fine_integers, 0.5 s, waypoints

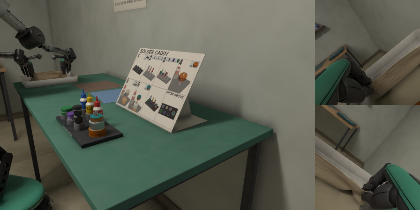R 624 -139 61, 23 29 -93, 60 71 37, 0, tips 15 42 124, 22 49 125, 6 49 126, -13 47 121, -27 49 110. L 477 1 61, 34 14 -93, -74 -56 -36, 0, tips 15 -43 125, 22 -52 126, 4 -44 124, -12 -47 122, -27 -49 110. Base. Camera -794 -1180 334, 93 22 -30, 24 -97 0
62362,-13856,6141,10225,27913,5461,0,1491,4216,12429,2187,4941,12540,645,4874,12606,-1274,4667,12142,-2740,4892,10963,47673,143,6116,-25247,12864,-3578,0,1518,-4280,12474,2247,-5219,12627,420,-4390,12354,-1215,-4697,12194,-2716,-4926,10957,0,0,0

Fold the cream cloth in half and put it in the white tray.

60588,-15579,4010,10036,27677,6168,0,1968,7680,10489,1859,2901,11581,472,3651,11946,-1274,4660,12142,-2732,4888,10963,45905,-1651,4129,-24817,12596,-3686,0,1985,-7864,10477,1823,-2818,11466,552,-3739,12002,-1214,-4758,12194,-2709,-4924,10957,3,2,3
